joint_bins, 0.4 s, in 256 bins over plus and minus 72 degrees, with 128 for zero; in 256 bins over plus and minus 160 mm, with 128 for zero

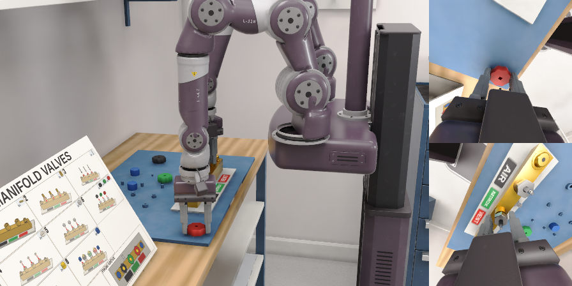R joints -34 22 32 105 0 21 -101, 341 -3 98, 0 0 -100, 71 70 0, 38. L joints 19 15 56 108 2 2 -96, 291 269 29, 0 0 -100, -97 -25 0, 43. Torso joints 787. Base. Camera -32 1356 590, 23 -93 -30, -97 -24 -2

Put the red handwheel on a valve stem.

128 128 128 128 128 129 60 102 128 128 128 128 128 128 128 101 128 128 128 128
